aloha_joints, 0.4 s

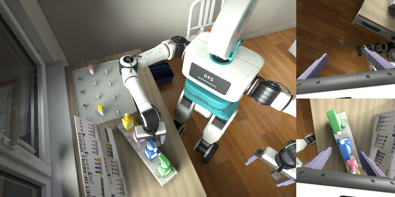R joints 98 18 -91 82 -83 92 -166, 498 -60 225, 0 0 -100, 77 -64 0, 99. L joints 121 94 -103 126 -81 106 -147, 300 410 253, 0 0 -100, 0 -100 0, 128. Torso joints 345. Base. Camera 779 185 1168, -42 -37 -83, -64 76 -2
[2.119, 1.645, -1.791, 2.199, -1.405, 1.857, -2.558, 1.00, 1.708, 0.320, -1.595, 1.431, -1.444, 1.608, -2.904, 0.78, 0.345, 0.000, 0.000, 0.000]

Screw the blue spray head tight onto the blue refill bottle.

[2.119, 1.645, -1.791, 2.199, -1.405, 1.857, -2.558, 1.00, 1.708, 0.321, -1.595, 1.432, -1.445, 1.608, -2.914, 0.46, 0.345, 0.000, 0.000, 0.000]
